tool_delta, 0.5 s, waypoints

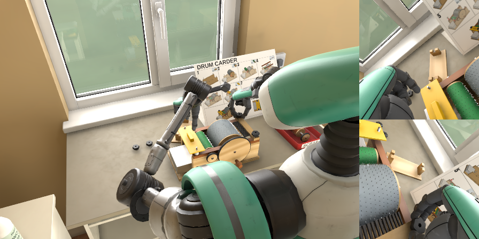R 211 672 928, 0 100 -1, -84 1 54, 18, tips 14 30 124, 24 60 125, 6 66 125, -10 40 63, -21 39 56. L 8 601 800, -2 100 -2, 32 -1 -95, 35, tips 15 -12 124, 15 -81 125, 7 -43 74, -10 -41 66, -21 -39 60. Base. Camera 1655, -3 59 80, 100 5 0

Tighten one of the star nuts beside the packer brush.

R501500500500500526482t507533486i497486495m499481492r500500495l500501496 L500500500500500500501t500500500i500500500m500500500r500500499l500500500 B500500500
